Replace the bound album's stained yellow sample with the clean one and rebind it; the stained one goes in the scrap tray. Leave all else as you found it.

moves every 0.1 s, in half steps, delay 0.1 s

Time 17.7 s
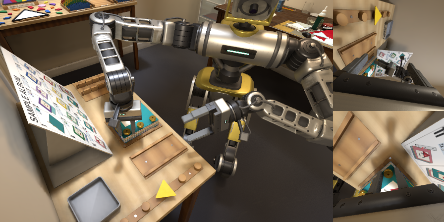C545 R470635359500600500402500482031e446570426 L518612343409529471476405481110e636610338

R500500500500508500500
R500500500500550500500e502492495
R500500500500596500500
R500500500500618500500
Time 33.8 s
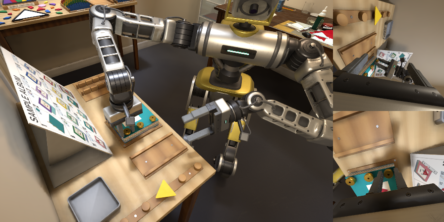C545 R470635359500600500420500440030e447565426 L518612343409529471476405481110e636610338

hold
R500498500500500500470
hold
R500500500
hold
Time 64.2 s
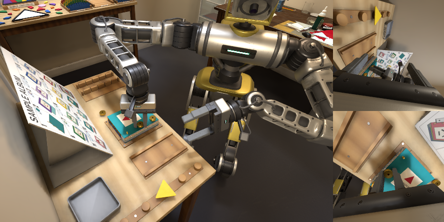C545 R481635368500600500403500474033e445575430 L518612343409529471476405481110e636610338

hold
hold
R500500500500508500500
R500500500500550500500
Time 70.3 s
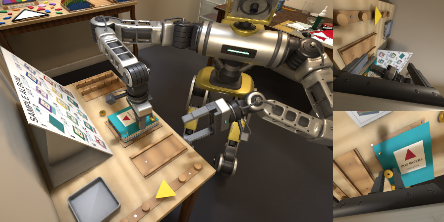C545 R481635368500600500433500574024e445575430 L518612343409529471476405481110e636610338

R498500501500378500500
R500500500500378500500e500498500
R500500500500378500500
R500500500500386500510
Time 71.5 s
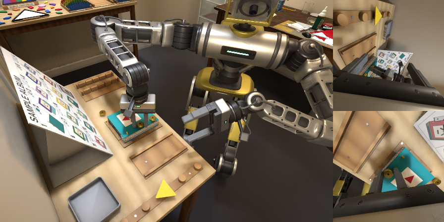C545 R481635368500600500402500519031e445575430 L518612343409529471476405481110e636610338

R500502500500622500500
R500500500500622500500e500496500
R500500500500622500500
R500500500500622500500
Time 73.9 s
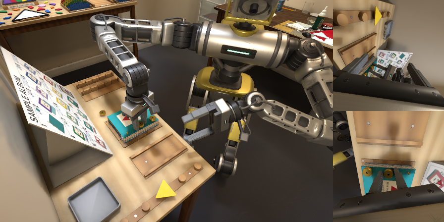C545 R481635368500600500434500424031e445573430 L518612343409529471476405481110e636610338

hold
hold
R500500500500498500469
hold
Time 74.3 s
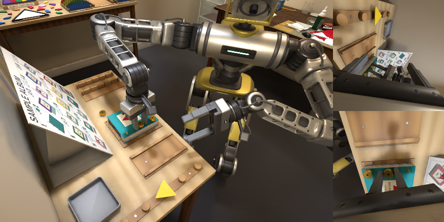C545 R481635368500600500433500426024e445573430 L518612343409529471476405481110e636610338

hold
hold
R500500500500492500500
R500500500500452500500
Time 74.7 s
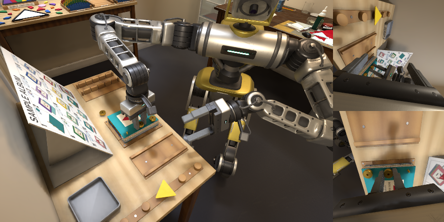C545 R481635368500600500435500424024e445573430 L518612343409529471476405481110e636610338

R500500500500408500500
R500500500500384500500
R500500500500380500500
R501500502500380500500e500500500
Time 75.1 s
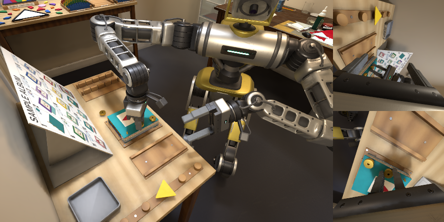C545 R481635367500600500505500400024e445574430 L518612343409529471476405481110e636610338

R501500502500382500500
R500500500500382500500
R500500500500380500500
R500500500500380500500e500496500
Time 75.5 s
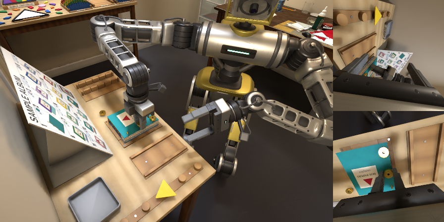C545 R481635368500600500580500440024e445574430 L518612343409529471476405481110e636610338

R500500500500380500500
R500500500500380500500
R500500500500380500500
R498500501500380500500
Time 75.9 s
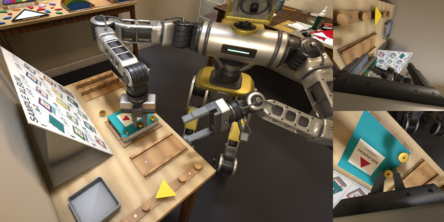C545 R481635368500600500597500523024e445574430 L518612343409529471476405481110e636610338

R498500501500380500500e501494502
R498500501500382500500
R500500500500380500500
R500500500500380500500
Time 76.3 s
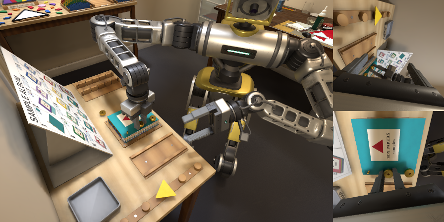C545 R481635368500600500544500590024e445574430 L518612343409529471476405481110e636610338

R500500500500380500500
R500500500500382500500e501498497
R500500500500382500500
R500500500500380500500
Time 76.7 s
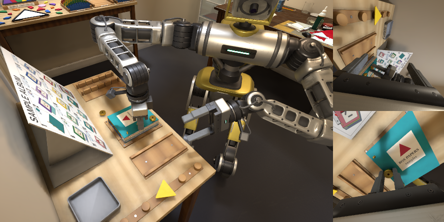C545 R481635368500600500460500592024e445574430 L518612343409529471476405481110e636610338

R498500501500380500500
R500500500500380500500e500500500
R499500498500380500500
R499500498500380500500
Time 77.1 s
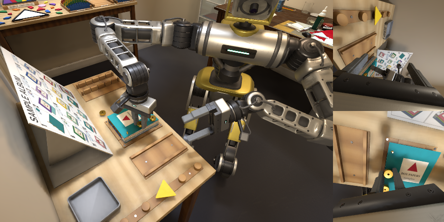C545 R481635368500600500404500527024e445575430 L518612343409529471476405481110e636610338

R500498500500388500500e500498500
R500492500500430500500
R500486500500474500500
R500484500
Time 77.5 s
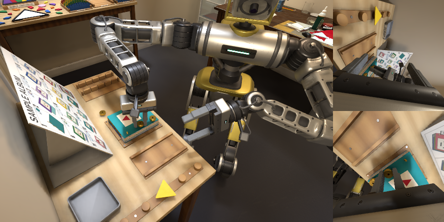C545 R481633368500600500403500474024e445574430 L518612343409529471476405481110e636610338

R500484500
R500490500
hold
hold
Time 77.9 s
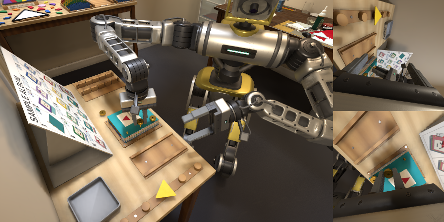C545 R481631368500600500403500474024e445574430 L518612343409529471476405481110e636610338

R486500509500542500500
R469500522500584500500
R449502535500602500500
R434502547501602502500
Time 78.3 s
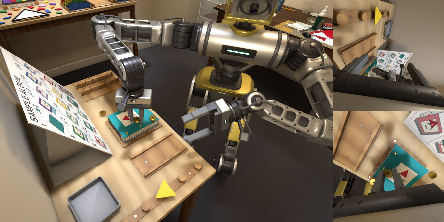C545 R475631372500600500403500523024e444576437 L518612343409529471476405481110e636610338

R423502553500602500500
R420502556500602500500
R416502557500602500500
R417500559503602501500
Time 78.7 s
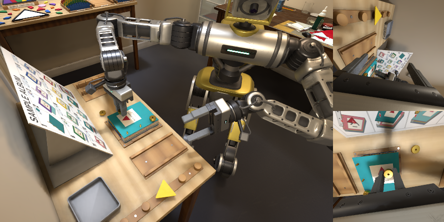C545 R458632383500600499445501583024e445579455 L518612343409529471476405481110e636610338

R417500559503602501500
R416502557501602502500e520516556
R416504557500602500500e520518550
R422506555500602500500e519518540
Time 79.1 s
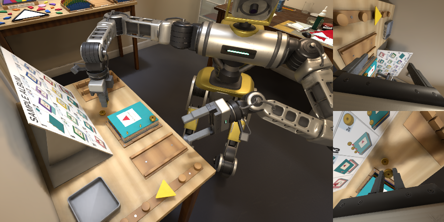C545 R440632396500600500517500598024e449583467 L518612343409529471476405481110e636610338

R441520542501602502500e513510529
R461538527501602502500e509506518
R479548514501602502500e505506509
R493548505500596500500
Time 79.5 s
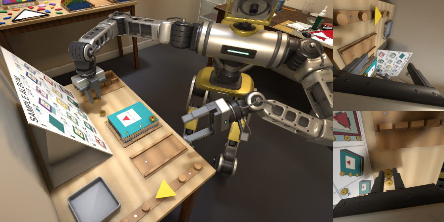C545 R431639403500600500580500560024e451585472 L518612343409529471476405481110e636610338

R500536500500562500500
R502526499500524500517
hold
R500504500
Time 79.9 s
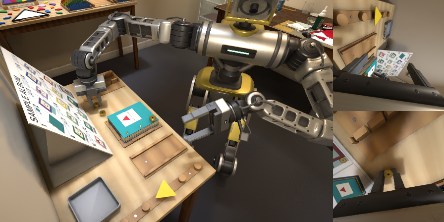C545 R431645403500600500594500535041e451584472 L518612343409529471476405481110e636610338

hold
hold
hold
R500480500500530500500
R502458499500560500500
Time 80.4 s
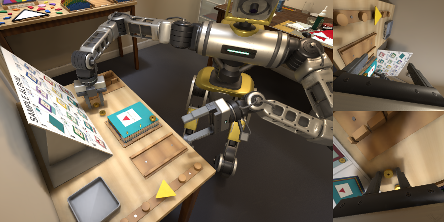C545 R431643403500600500596500528041e451584472 L518612343409529471476405481110e636610338

R509432495500574500500
R520420491500574500500
R551438477500574500500
R583470464500574500500
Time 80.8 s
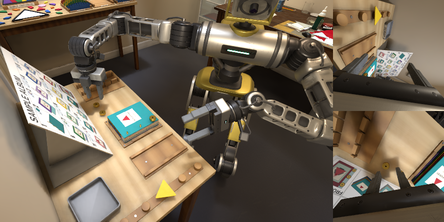C545 R436629400500600499596500474041e450583471 L518612343409529471476405481110e636610338

R599492456502574499500
R603500455502576499500
R603502455500576500500
R603502455500576500500
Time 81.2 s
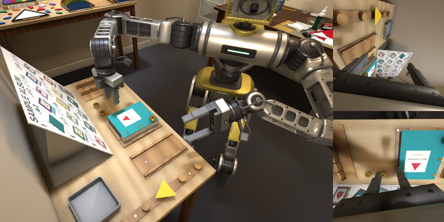C545 R457628391499600500569501427041e447581462 L518612343409529471476405481110e636610338

R603502455499576498500
R603502455499576498500e487476417
R601502455499576498500e491472410
R596504459500576500500e496474406
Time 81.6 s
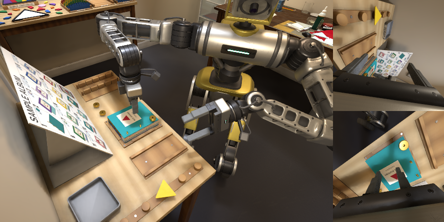C545 R479629381500600500520500402041e444576444 L518612343409529471476405481110e636610338

R578512468500576500500e503480418
R555520476499576498500
R527528486499576498500
R509532495500570500500
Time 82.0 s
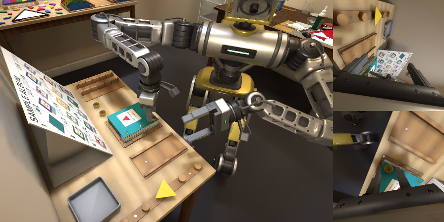C545 R492633376500600500466500406041e445573431 L518612343409529471476405481110e636610338

R500522500500544500500
hold
hold
R500500500
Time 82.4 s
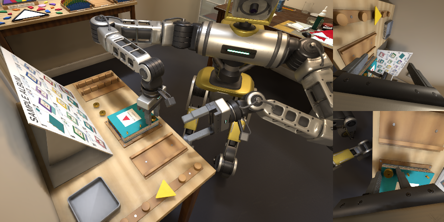C545 R492635376500600500448500414041e445574430 L518612343409529471476405481110e636610338

R500500500500500500460
hold
hold
hold
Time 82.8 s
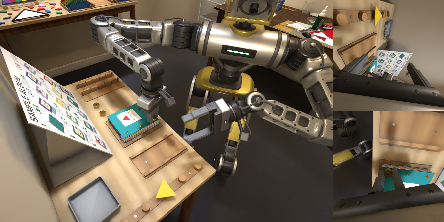C545 R492635376500600500448500414023e445574430 L518612343409529471476405481110e636610338

R500500500500492500500
R500500500500450500500
R500500500500406500500
R500500500500384500500e500498500
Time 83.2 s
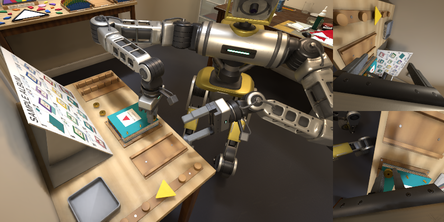C545 R492635376500600500481500402023e445575430 L518612343409529471476405481110e636610338

R500500500499378498500
R500500500499376498500
R500500500500378500500e500498500
R500500500500378500500
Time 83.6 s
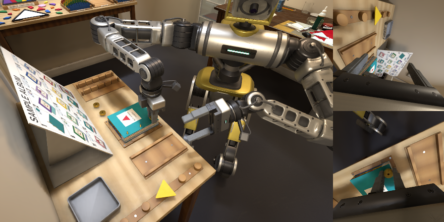C545 R492635376500600500564500423023e445575430 L518612343409529471476405481110e636610338

R500500500500378500500
R500500500500378500500
R500500500499378498500e501496502
R500500500499378498500
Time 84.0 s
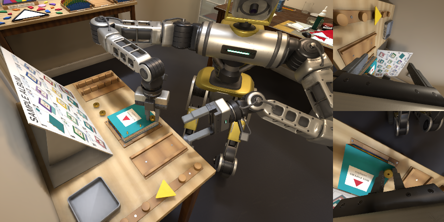C545 R492635376500600500600500502023e445575430 L518612343409529471476405481110e636610338

R498500501500378500500
R498500501500378500500
R498500501500378500500e499500503
R498500501500378500500
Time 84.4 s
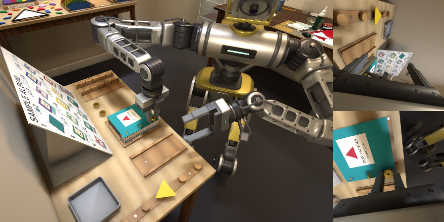C545 R492635376500600500560500580023e445575430 L518612343409529471476405481110e636610338

R498500501500378500500
R498500501500378500500e502498499
R497500499500378500500
R497500499500378500500
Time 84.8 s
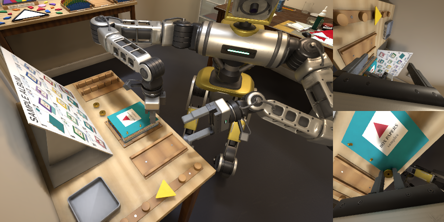C545 R492635376500600500475500597023e445575430 L518612343409529471476405481110e636610338

R497500499500378500500
R498500501500378500500e502496499
R498500501500378500500
R499500498500378500500
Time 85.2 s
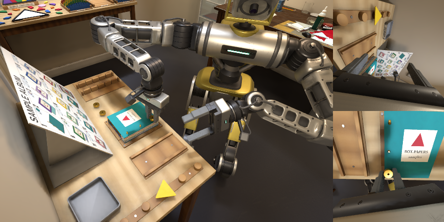C545 R492635376500600500409500541023e445575431 L518612343409529471476405481110e636610338

R499500498500378500500
R499500498500378500500
R500500500500386500510e500496500
R500500500500428500507
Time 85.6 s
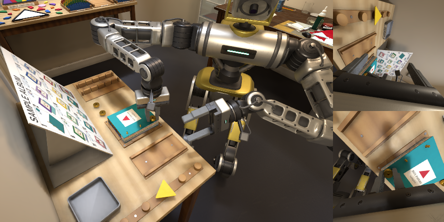C545 R492635376500600500410500457034e445575431 L518612343409529471476405481110e636610338

R500500500500472500500
hold
R500500500500510500500
R500500500500552500500
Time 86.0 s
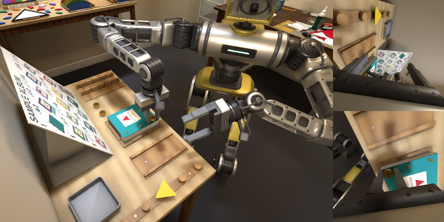C545 R492635376500600500415500448030e445575430 L518612343409529471476405481110e636610338

R500500500500594500500
R500500500500616500500
R500500500500622500500e499496503
R500500500500624500500
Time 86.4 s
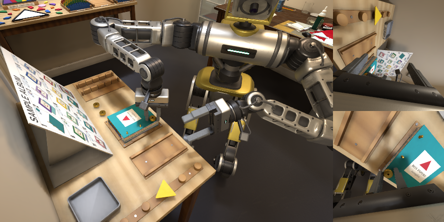C545 R492635376500600500403500523030e445575431 L518612343409529471476405481110e636610338

R500500500500622500500
R501500502500622500500
R500500500500622500500e499494503
R500500500500622500500
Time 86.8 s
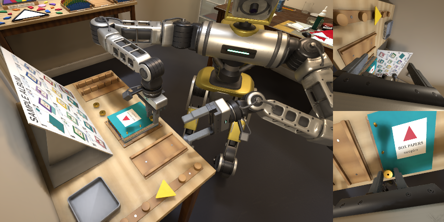C545 R492635376500600500468500595030e445575431 L518612343409529471476405481110e636610338

R500500500500622500500
R500500500500622500500
R500500500500622500500e499496503
R500500500500622500500
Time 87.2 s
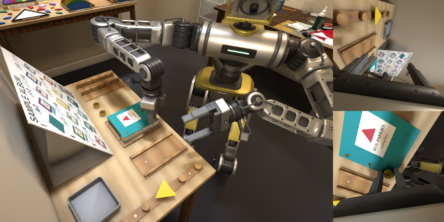C545 R492635376500600500544500590030e445575431 L518612343409529471476405481110e636610338

R500500500500622500500
R500500500500622500500
R500500500500622500500e502494499
R500500500500622500500
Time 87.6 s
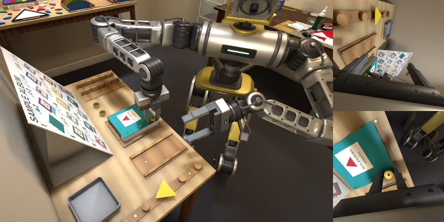C545 R492635376500600500598500522030e445575431 L518612343409529471476405481110e636610338

R502498499500622500500
R500500500501622502500
R500500500501622502500
R500500500500622500500e499496503
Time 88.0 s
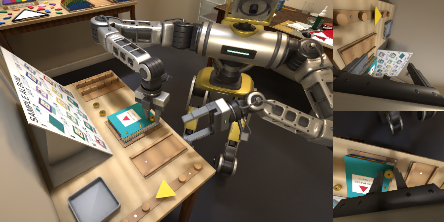C545 R492635376500600500578500437030e445575430 L518612343409529471476405481110e636610338

R500500500500622500500
R500500500500622500500
R500502500500622500500
R500500500500622500500e499496503
